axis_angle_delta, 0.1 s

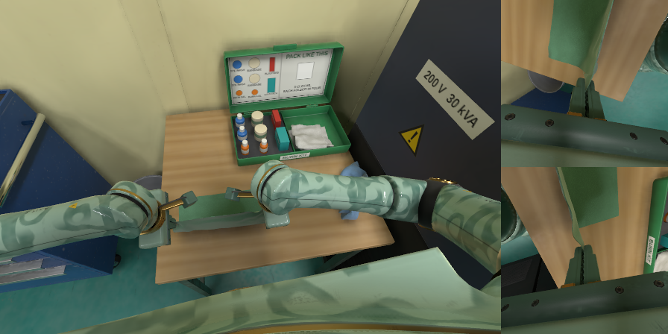R 326 -109 147, 23 -6 -97, 97 -3 24, 2. L 335 140 144, 24 -5 -97, -97 2 -24, 2. Base. Head -11 56. Camera 104 -14 687, 55 -11 -83, -20 -98 0

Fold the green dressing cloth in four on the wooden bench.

right position: 1.0 0.0 -0.2; rotation: 0.20 0.98 0.00 2.5; gripper: 0.4
left position: 1.0 0.0 -0.1; rotation: -0.04 0.97 -0.23 2.1; gripper: 0.4
head: 0.1 0.0
